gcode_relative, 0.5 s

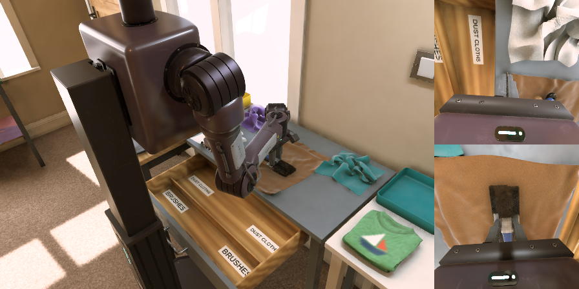R 449 -38 832, 0 0 -100, -100 -7 0, 27. L 326 129 821, 10 -1 -99, 99 -1 10, 2. Base. Camera -241 -683 1613, 45 67 -59, 78 -61 -10

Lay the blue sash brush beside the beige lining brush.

T1 G91 G1 X-0.1 Y0.3 Z-0.2 A-0.2 B0.0 C0.2 S38.0
T2 G91 G1 X0.0 Y0.0 Z0.0 A0.0 B0.0 C0.0 S2.8
